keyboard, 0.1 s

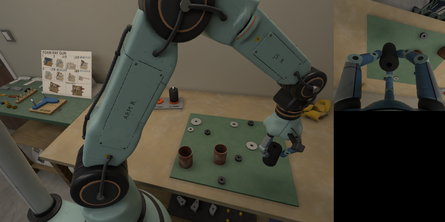R 293 495 388, 1 100 0, -82 1 57, 36, tips 0 -27 146, 22 13 146, -22 13 146. Base. Camera 664, -6 62 78, 100 9 0

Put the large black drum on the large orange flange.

> a15 r1 w19 x15
